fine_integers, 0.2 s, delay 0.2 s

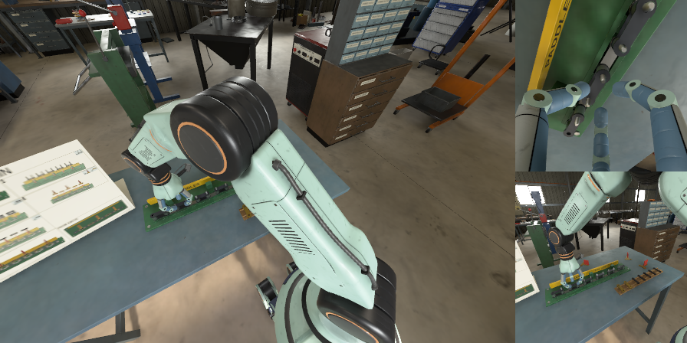R 449 289 62, -2 0 -100, -100 3 2, 32, tips 0 -24 146, 21 12 147, -21 12 146. Base. Head -28 52. Camera 40 175 643, 54 -29 -79, -47 -88 0
44857,28942,6225,21756,-22457,-166,3213,0,-2397,14646,2084,1206,14659,-2095,1199,14621,0,0,0,-4892,9069

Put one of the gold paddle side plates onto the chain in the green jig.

46544,22524,9027,18843,-24906,-140,3022,0,-2294,14703,2023,1154,14694,-1961,1162,14657,-2,0,0,-4889,9069
